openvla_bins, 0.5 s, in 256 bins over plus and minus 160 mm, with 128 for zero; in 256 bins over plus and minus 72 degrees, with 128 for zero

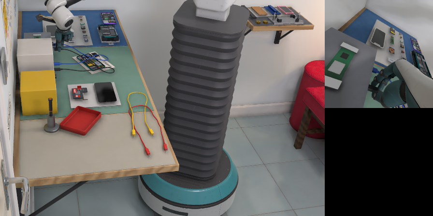R -474 -280 2079, -20 82 54, -7 -56 83, 5, tips 14 36 125, 26 55 126, 6 56 125, -10 43 55, -22 41 51. Base. Camera 1020, 8 -83 -56

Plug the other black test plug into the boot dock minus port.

127 129 127 128 128 128 0 128 128 128 128 128 128 128 128 128 128 128 128 128 128 128 128 128 128
